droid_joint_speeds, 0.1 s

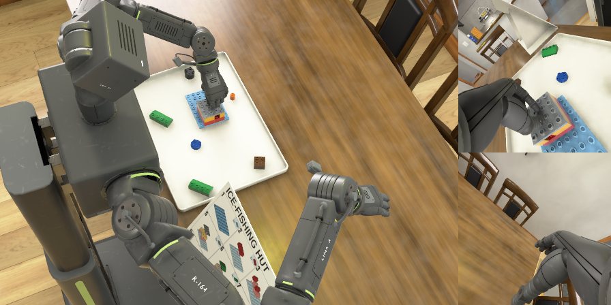R joints 123 74 -112 121 75 -69 50, 491 -296 1196, 0 0 -100, 100 0 0, 81, tips 13 -10 103, 18 89 104, 3 90 105, -11 90 102, -24 88 86. L joints 19 60 -50 92 98 -53 -81, 385 272 831, 0 0 -100, -5 100 0, 0, tips 13 -30 103, 14 -48 103, 5 -37 58, -8 -34 52, -17 -33 47. Torso joints 836. Base. Camera 21 -676 2377, 20 44 -88, 93 -36 3

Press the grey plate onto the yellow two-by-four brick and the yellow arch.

[-0.01, -0.01, 0.00, -0.01, 0.00, 0.01, 0.00, 0.00, 0.000, 0.000, 0.000, 0.000, 0.000, 0.000, 0.000, 0.000, 0.000, 0.000, 0.000, 0.000, 0.000, 0.000, 0.000, 0.01, -0.01, 0.00, -0.01, 0.00, -0.01, 0.00, 1.00, 0.001, 0.021, 0.006, 0.002, -0.016, 0.006, 0.000, 0.000, 0.000, 0.001, 0.001, -0.011, -0.006, -0.002, -0.012, 0.001, 0.000, 0.000, 0.00]
